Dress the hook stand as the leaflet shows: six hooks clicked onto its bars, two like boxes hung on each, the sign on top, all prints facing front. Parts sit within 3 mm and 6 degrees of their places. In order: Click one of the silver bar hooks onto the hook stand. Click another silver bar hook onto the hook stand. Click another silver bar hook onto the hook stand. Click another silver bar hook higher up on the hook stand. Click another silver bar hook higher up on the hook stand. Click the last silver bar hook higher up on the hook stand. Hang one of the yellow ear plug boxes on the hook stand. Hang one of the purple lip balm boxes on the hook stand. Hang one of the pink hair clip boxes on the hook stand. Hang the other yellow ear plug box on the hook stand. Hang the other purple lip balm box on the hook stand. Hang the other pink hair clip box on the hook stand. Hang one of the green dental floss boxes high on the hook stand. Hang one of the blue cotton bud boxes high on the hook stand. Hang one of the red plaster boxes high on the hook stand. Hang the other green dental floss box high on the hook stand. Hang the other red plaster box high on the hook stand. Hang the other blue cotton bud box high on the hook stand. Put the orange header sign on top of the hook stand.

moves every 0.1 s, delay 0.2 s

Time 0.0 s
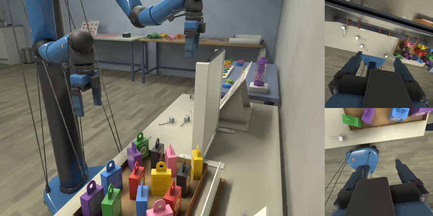C522 R434579445500600500466500406094e380534502 L528540493500600500465500406094e474505547

hold
L500501505499499499500
L502504513498498498500
L503508526498496497500
L505511539496493495500
L505513546495492494500
L505513548496491494500
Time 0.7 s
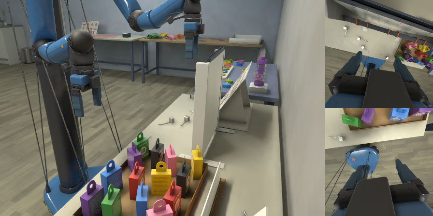C522 R434579444500600500466500406094e380534502 L530544504505600496472498404094e470514556

L505513548496491494500
L504513548496491494500
L504512547497490494500
L504511546497490494500
L504510542497491494500
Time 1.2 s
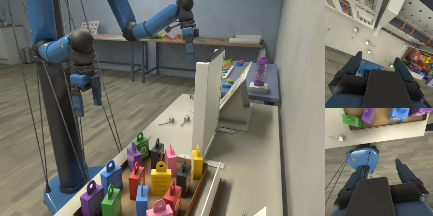C522 R434579445500600500466500406094e380534502 L532551530518598490488492401094e459526574

L503509535498492495500
L502506525499494497500
L501503516499497498500
L501502508500498499500
hold
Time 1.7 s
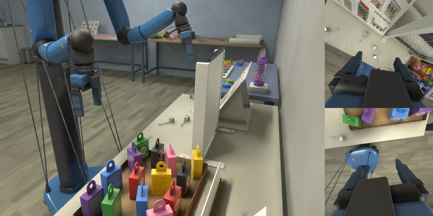C522 R434579445500600500466500406094e380534502 L534555547527596488500488401094e451531583

L500500500
hold
hold
R500501500 L500501500
R500505500e500506500 L500505500e500506500
R500511500e500512500 L500511500e500512500
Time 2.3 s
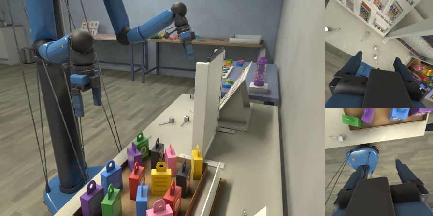C522 R434579445500600500466500406094e380534502 L534555548527596489501488401094e451531583

R500516500e500517500 L500516500e500517500
R500520500e500519500 L500520500e499520501
R500525500e499520501 L500525500e498521501
R500524500e499520501 L500524500e498521501
R499520500e500520500 L499521500e499520500
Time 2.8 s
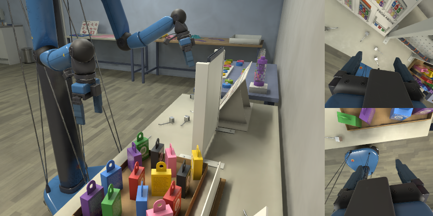C522 R434587445500600500466500406094e380541502 L534564548527596489501488401094e451538584

R499519500e500520500 L499519500e500520500
R500520500e500520500 L500520500e500520500
R500521501e500520500 L500520500e500520500
R500519500e500520500 L500519500e500520500
R500519500e500520500 L500520500e500520500
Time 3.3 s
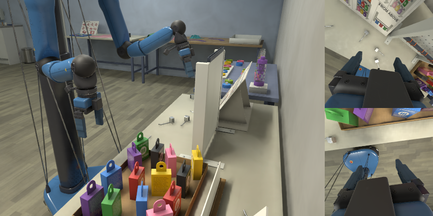C522 R434600445500600500466500406094e380552502 L534576548527596489501488401094e450549584

R500518500e500520500 L500519500e500520500
R500519500e500520500 L499519500e500520500
R500520500e500520500 L500519500e500520500
R500520500e500520500 L500520500e500520500
R500519500e500520500 L500519500e500520500
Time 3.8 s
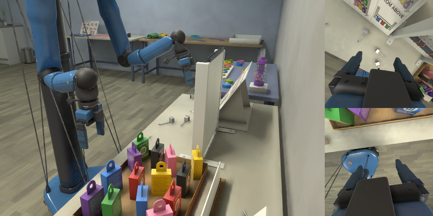C522 R434610445500600500466500406094e380563502 L534587548527596489501488401094e450560584

R500519500e500520500 L500519500e500520500
R500519500e500520500 L500519500e500520500
R500520500e500520500 L500520500e500520500
R500519500e500520500 L500519500e500520500
R500517500e500520500 L500517500e501520500
